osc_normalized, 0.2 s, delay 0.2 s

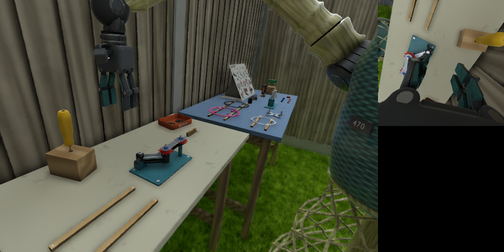R 798 -119 217, -1 0 -100, 92 -38 -1, 60. Camera 609 415 369, -2 -93 -38, -100 0 6

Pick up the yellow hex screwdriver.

[0.246, 0.073, 0.118, -0.002, 0.002, 0.050, -0.08]
